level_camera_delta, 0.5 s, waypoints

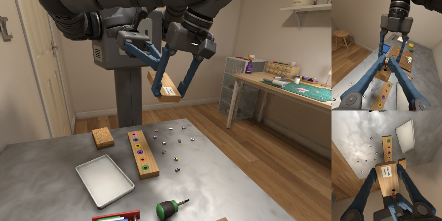R 14 148 465, -29 93 23, -89 -17 -42, 59. L -15 90 522, 62 36 -70, -73 -7 -68, 8. Camera 413, 2 41 91, 100 -4 0

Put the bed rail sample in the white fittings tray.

R500500500500500500489 L497509501500500500498
